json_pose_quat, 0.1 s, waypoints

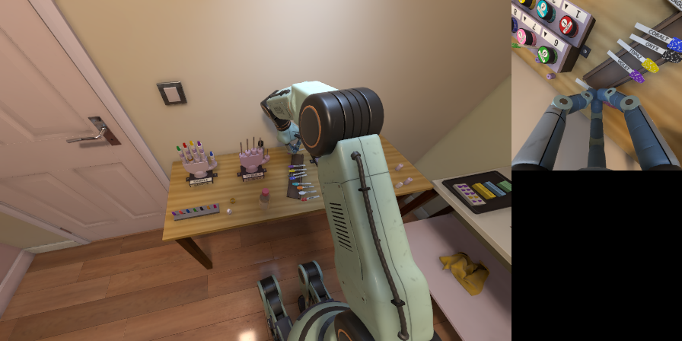R 578 -152 754, -7 -45 -89, 8 89 -45, 0, tips 0 -7 147, 6 4 148, -7 4 147. Base. Camera 83 187 1301, 61 -19 -77, -30 -95 0
{"arm": {"position": [0.578, -0.152, 0.754], "rotation": [0.026, -0.045, -0.972, 0.230], "gripper": 0.000, "thumb": [0.000, -0.007, 0.147], "index": [0.006, 0.004, 0.148], "middle": [-0.007, 0.004, 0.147]}, "base": [0.000, 0.000, 0.000]}

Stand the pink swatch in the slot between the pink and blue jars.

{"arm": {"position": [0.568, -0.190, 0.781], "rotation": [-0.014, -0.193, -0.975, 0.108], "thumb": [0.000, -0.003, 0.145], "index": [0.000, 0.001, 0.145], "middle": [-0.001, 0.001, 0.144]}}
